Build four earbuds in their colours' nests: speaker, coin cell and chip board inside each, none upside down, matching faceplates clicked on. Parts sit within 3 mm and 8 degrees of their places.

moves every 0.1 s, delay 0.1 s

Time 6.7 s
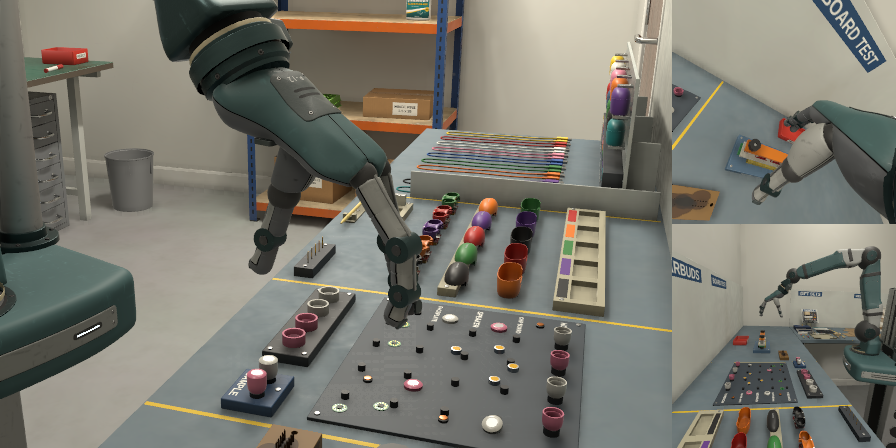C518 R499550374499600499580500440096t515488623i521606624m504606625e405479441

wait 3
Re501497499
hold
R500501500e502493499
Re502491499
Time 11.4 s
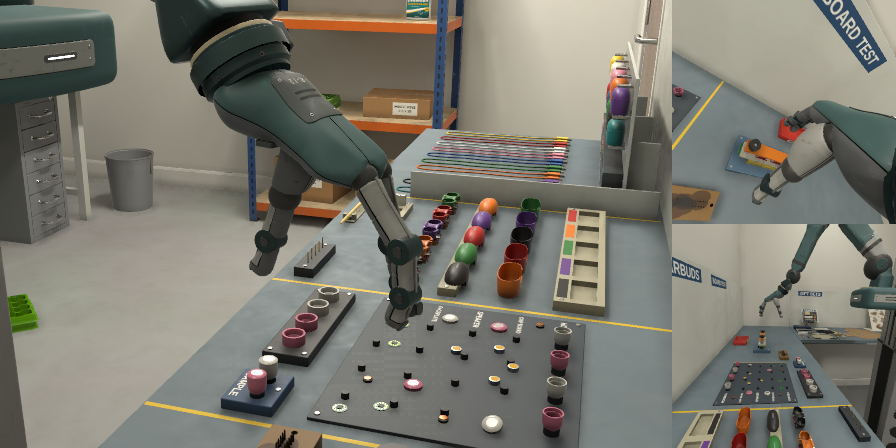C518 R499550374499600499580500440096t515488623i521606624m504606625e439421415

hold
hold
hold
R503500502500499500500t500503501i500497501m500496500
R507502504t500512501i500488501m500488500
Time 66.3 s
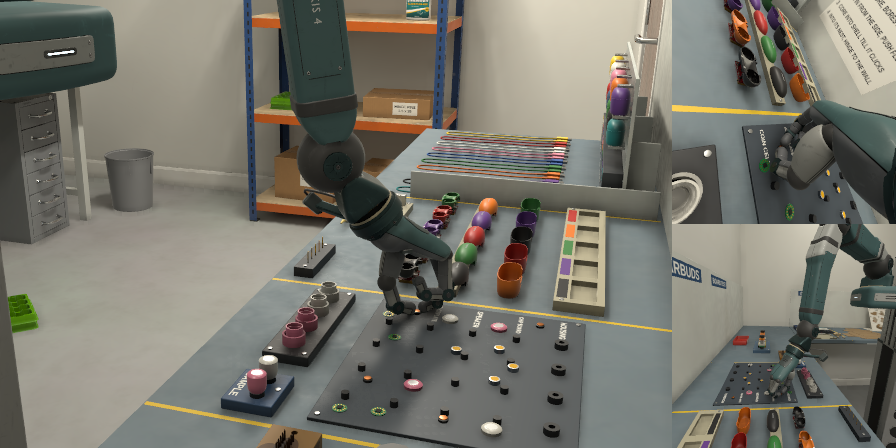C518 R527605477505599487592500538000t518535606i519555608m507543571e478467465

Rm500500497
hold
R500499500
R500495500
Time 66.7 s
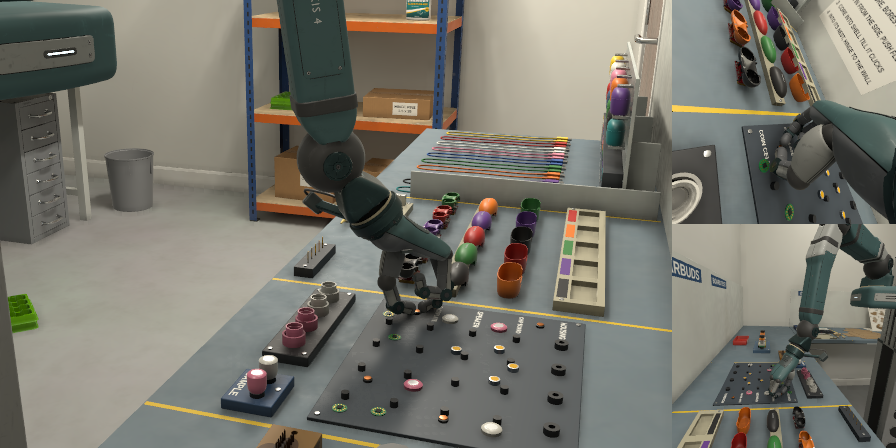C518 R527605477505599487592500538000t518535607i519554608m507544568e478467465

R499489500m500501499
R495481501
R488477502500499500500
R474481505500497500500
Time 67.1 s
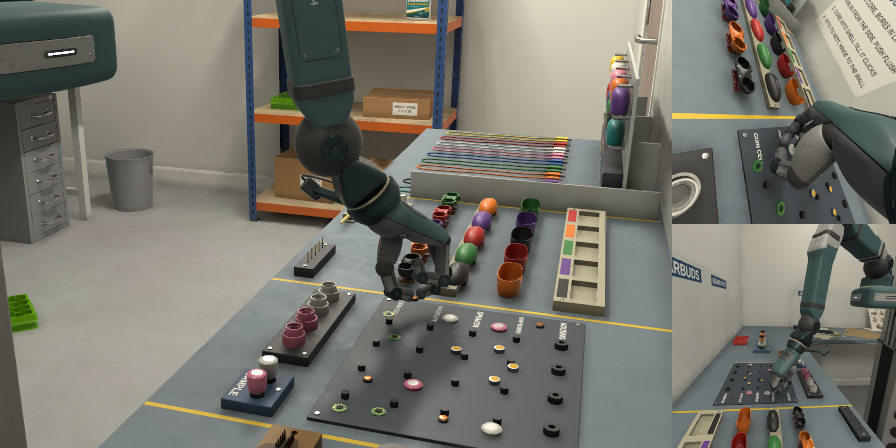C518 R525599477506599487592500538000t518535607i519554608m507544567e477462465

R460490508500496500500
R455496510500495501500
R457500510500495501500
R465503508500496500500
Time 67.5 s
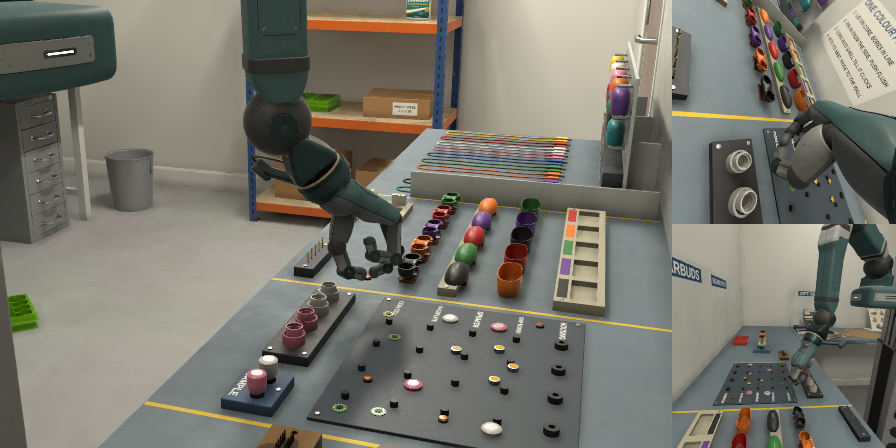C518 R509595481506599487590500544000t518535607i519554608m507544567e473455468

R475505506500497500500
R485506503
R493507502
hold
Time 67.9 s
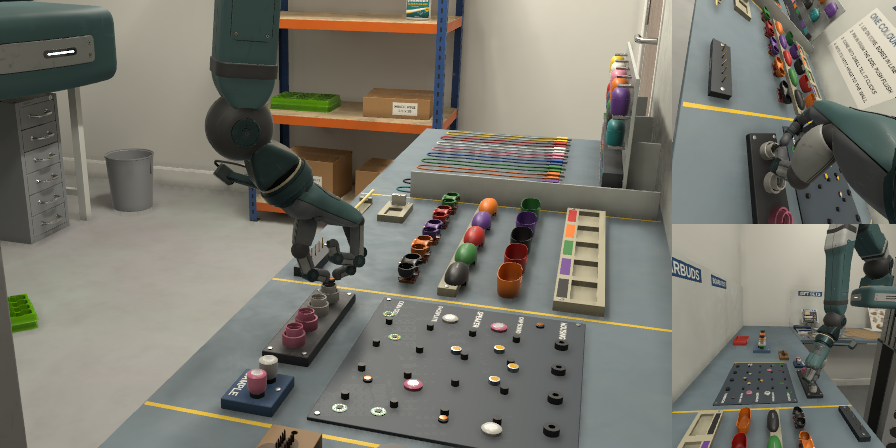C518 R500597483507599488588500547000t518535607i519554608m507544567e473456472

R500501501500500500500
R500500500
hold
hold
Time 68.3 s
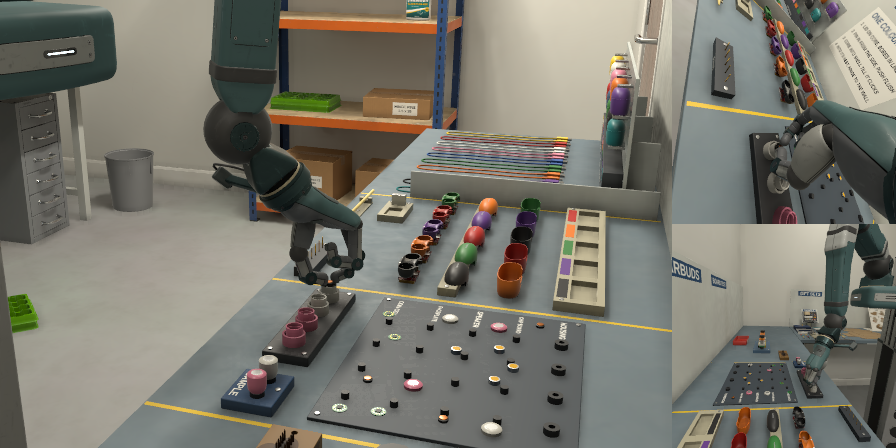C518 R500598483507599488588500547000t518535607i519554608m507544567e473457472

Rt500501500i500499500
Rt500499500i500501500
Rt500496500i500504500
Rt500494500i500506500
